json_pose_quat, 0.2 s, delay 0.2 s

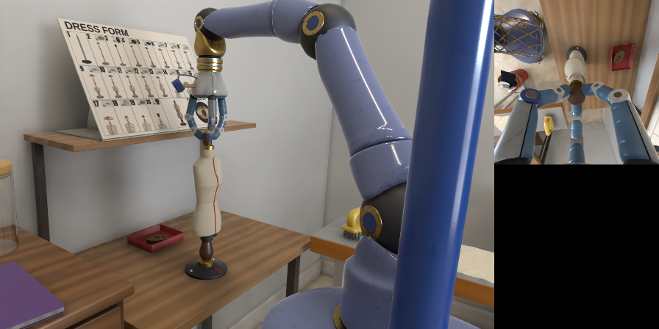R 586 -7 352, 0 1 -100, 93 -36 0, 20, tips 0 -18 144, 16 7 145, -16 9 145. Base. Camera -236 502 492, 78 -59 -21, -60 -80 4
{"arm": {"position": [0.586, -0.007, 0.352], "rotation": [0.002, -0.826, -0.564, -0.001], "gripper": 0.020, "thumb": [0.000, -0.018, 0.144], "index": [0.016, 0.007, 0.145], "middle": [-0.016, 0.009, 0.145]}, "base": [0.000, 0.000, 0.000]}

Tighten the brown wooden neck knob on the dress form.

{"arm": {"position": [0.587, -0.006, 0.352], "rotation": [0.002, -0.990, -0.143, -0.001], "gripper": 0.018, "thumb": [0.000, 0.008, 0.129], "index": [-0.019, -0.009, 0.116], "middle": [0.017, -0.011, 0.116]}}
